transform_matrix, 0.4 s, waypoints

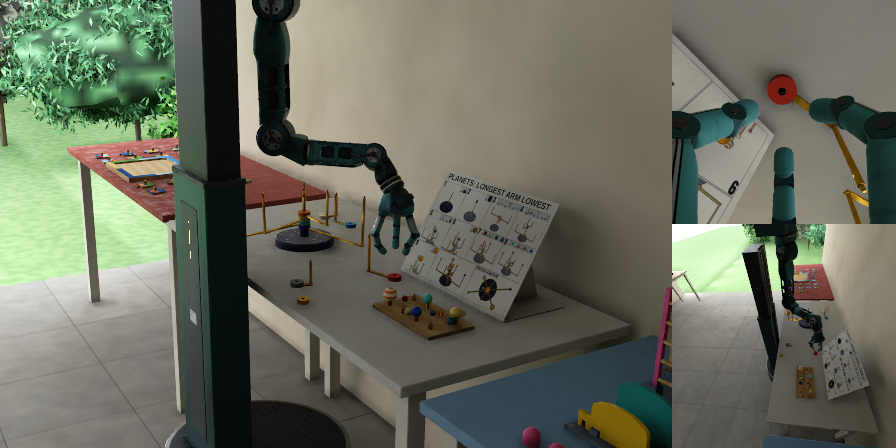R 306 -219 89, 0 1 -100, -40 92 1, 47, tips 0 -32 152, 28 16 152, -27 16 152. Base. Camera -878 -1993 769, 47 84 -28, 87 -49 0
matrix: -0.918 -0.397 0.000 0.306 -0.397 0.918 0.015 -0.219 -0.006 0.014 -1.000 0.089; gripper: 0.047; thumb: 0.000 -0.032 0.152; index: 0.028 0.016 0.152; middle: -0.027 0.016 0.152
base: 0.000 0.000 0.000

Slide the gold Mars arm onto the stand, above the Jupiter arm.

matrix: -0.932 -0.362 -0.003 0.305 -0.362 0.932 -0.004 -0.222 0.004 -0.002 -1.000 0.015; index: 0.028 0.016 0.153; middle: -0.028 0.016 0.152
